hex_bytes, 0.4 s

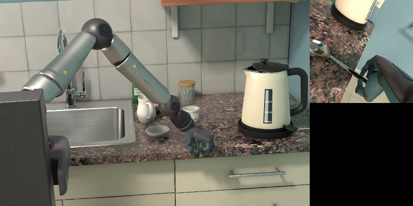R 144 739 1626, 0 100 9, 100 0 8, 2, tips 18 31 107, 19 54 108, 6 43 69, -10 41 60, -21 40 55. Camera 920, -1 31 95, 100 3 0

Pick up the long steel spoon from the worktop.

800800800800800800CF17F37558047E48DB8028018008158017FE81E7FB807815
